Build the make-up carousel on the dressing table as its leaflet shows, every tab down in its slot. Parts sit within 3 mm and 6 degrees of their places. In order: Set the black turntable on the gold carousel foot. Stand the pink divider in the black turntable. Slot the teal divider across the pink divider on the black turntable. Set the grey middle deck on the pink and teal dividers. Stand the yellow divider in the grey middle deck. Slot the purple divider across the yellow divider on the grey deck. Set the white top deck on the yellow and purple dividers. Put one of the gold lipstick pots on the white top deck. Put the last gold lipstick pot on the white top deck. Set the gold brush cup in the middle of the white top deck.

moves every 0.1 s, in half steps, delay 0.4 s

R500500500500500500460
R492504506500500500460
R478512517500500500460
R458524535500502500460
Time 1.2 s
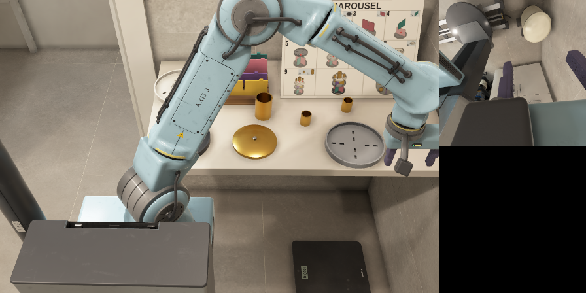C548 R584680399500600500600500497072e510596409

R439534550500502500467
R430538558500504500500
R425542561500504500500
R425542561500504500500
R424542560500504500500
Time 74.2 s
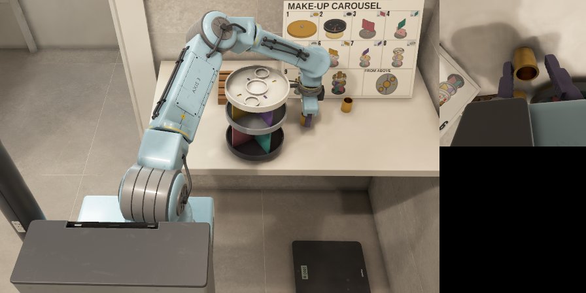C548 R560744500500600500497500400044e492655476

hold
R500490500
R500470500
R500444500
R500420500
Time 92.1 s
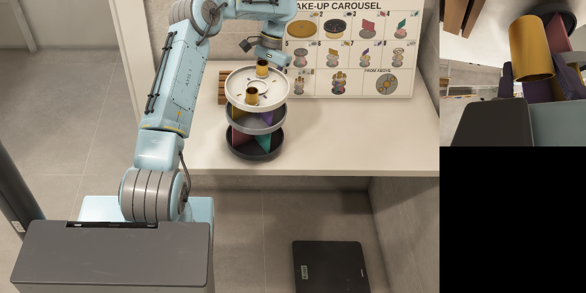C548 R522712508471589464578500437051e483639472

R493398497
R487400492
R480408484
R471428478
R461456473
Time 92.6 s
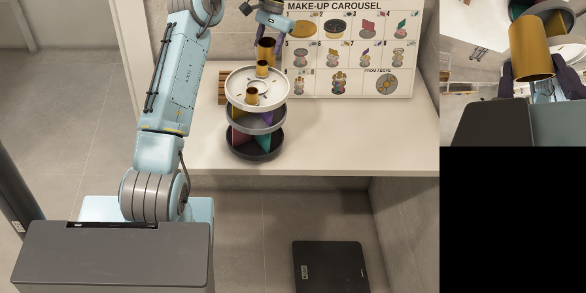C548 R522684508471589464578500437051e485627464

R454488459498502501500e442452471
R457510442
R479520428500500500500
R507526419
R521536424
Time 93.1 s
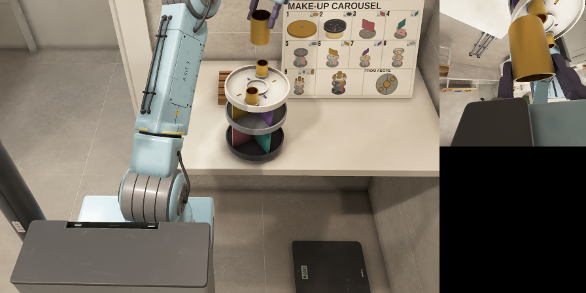C548 R515662504471589464578500437051e482615456

R524546439
R517548465
R509540485
R502524496
hold
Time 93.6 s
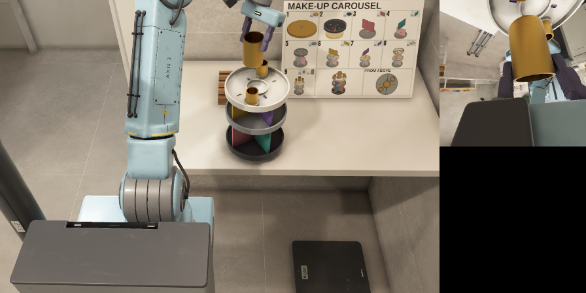C548 R512668485470588464577500437051e472604446

R500500500
hold
R500502500
R498512501
R499524503e493512514
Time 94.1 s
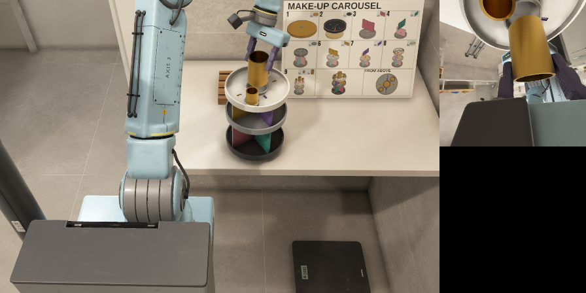C548 R514677480471588464577500437051e472604446

R499528503
R498522501
R500516500
R500512500
R500508500
hold
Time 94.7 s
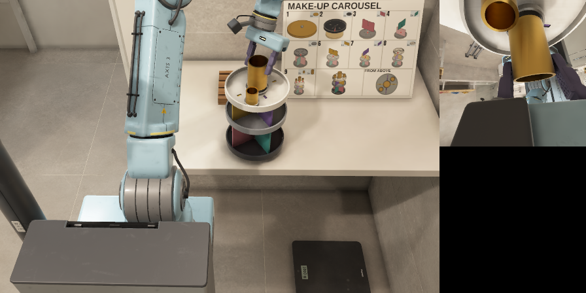C548 R514681480471588463577500437051e472606449

hold
R500502500500500500521
hold
hold
hold
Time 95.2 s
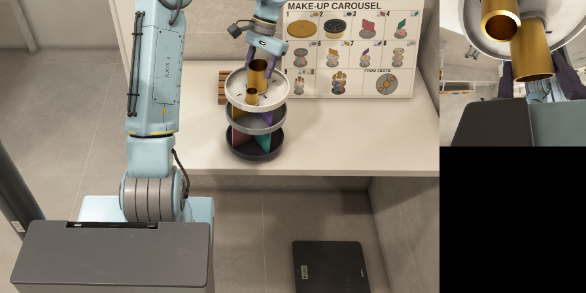C548 R514683480471588464577500437051e471607450

hold
hold
R498490501
R498474501
R498456501503500498500
R499442498507500496500
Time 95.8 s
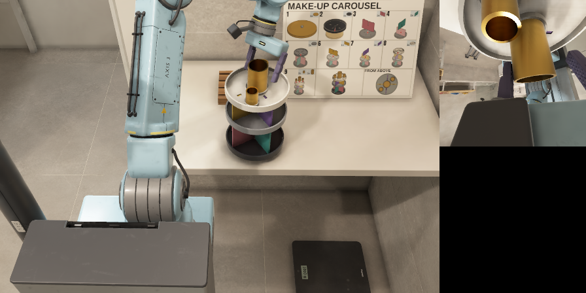C548 R514684480471588464577500437072e471607450

R496438491512500490500
R492440481521500484500
R487450470526500478500
R484460458528500477500
R480472451526500478500
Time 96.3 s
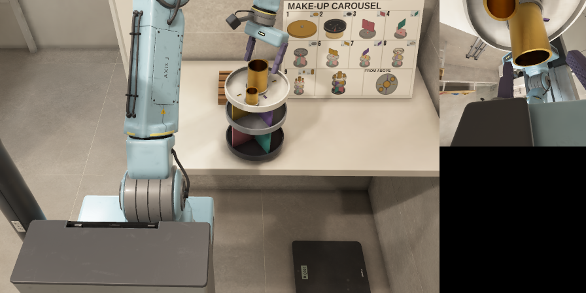C548 R514675480472590466577500437072e471603445

R479480447526500478500
R482488454522500483500
R486494464515500490500
R490498478507500493500
hold
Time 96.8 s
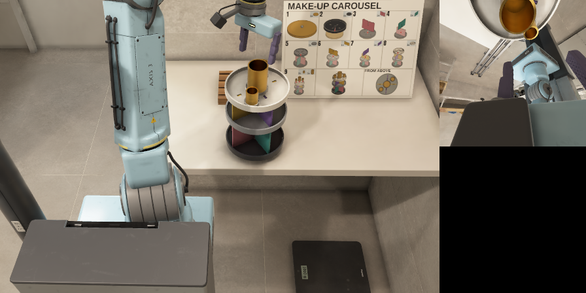C548 R510662471490599487577500437072e462588420

R499500498
hold
hold
hold
hold
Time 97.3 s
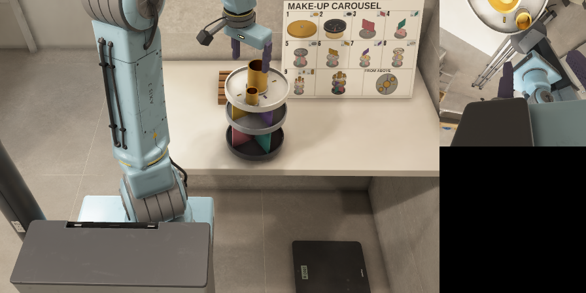C548 R507661463500600500577500436072e465582398

hold
hold
hold
hold
hold
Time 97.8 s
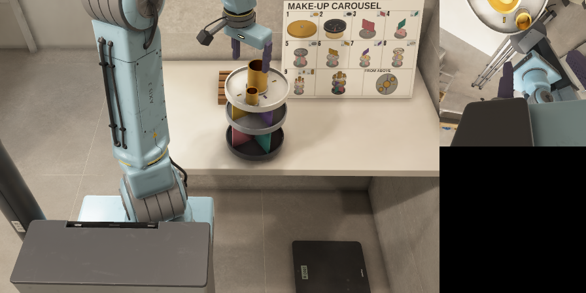C548 R507661463500600500577500437072e464582399

hold
hold
hold
hold
hold
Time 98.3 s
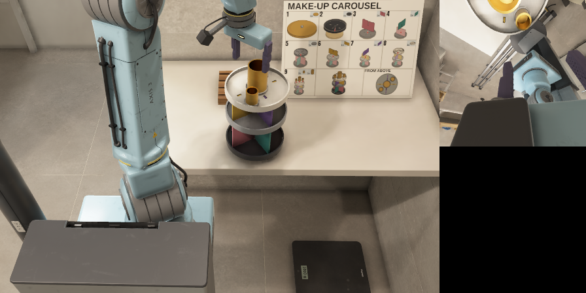C548 R507661463500600500577500437072e464582399

done
